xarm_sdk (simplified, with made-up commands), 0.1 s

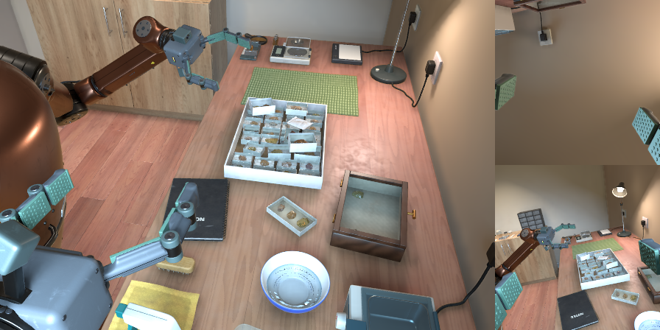R 481 -169 1080, 19 98 -7, 98 -18 9, 138. L 547 434 929, 87 -49 -7, 47 80 37, 138. Camera 624 -491 1379, -4 77 -64, 100 5 1
right.set_servo_cartesian([480.8, -168.8, 1080.4, 127.9, -83.7, 131.3])
right.set_gripper_position(850)
left.set_servo_cartesian([547.2, 434.1, 929.0, 100.1, 68.0, 70.3])
left.set_gripper_position(850)

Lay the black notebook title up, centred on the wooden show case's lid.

right.set_servo_cartesian([481.1, -168.9, 1110.6, 128.2, -83.7, 130.8])
left.set_servo_cartesian([547.3, 434.4, 928.6, 100.8, 68.0, 71.0])
